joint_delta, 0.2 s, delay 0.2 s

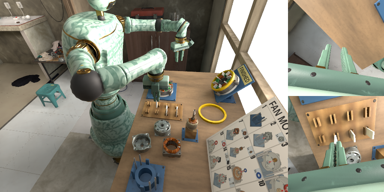R joints 120 59 -108 123 -115 99 -60, 442 -254 101, 0 0 -100, 100 4 0, 4. L joints 91 35 -72 99 127 -129 -128, 532 161 100, 0 0 -100, -82 -57 0, 24. Torso joints 222. Base. Camera 534 -807 593, -20 74 -64, 98 21 -7

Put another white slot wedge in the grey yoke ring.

R519348528510556482372496 L499499500499499500500500 B500500500
